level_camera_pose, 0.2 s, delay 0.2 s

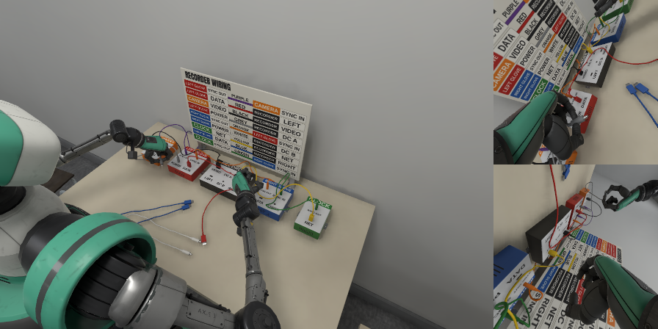R 19 760 696, 58 28 76, -80 0 61, 15, tips 17 26 106, 17 69 108, 6 44 74, -10 40 66, -21 39 59. L -347 787 814, -5 99 11, -91 0 -42, 1, tips 17 -35 106, 19 -56 108, 6 -45 63, -10 -42 57, -22 -42 51. Base. Camera 917, -1 70 71, 100 1 0
R505690424558528576420500561015t500500500i500500500m500500500r500500500l500500500 L413697453495599511409500458001t500500500i500500500m500500500r500500500l500500500 B500500500

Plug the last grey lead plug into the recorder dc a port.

R505690424558528577420500561015t500499501 L438691458495586551400499491000t501492496i501508495l501500501
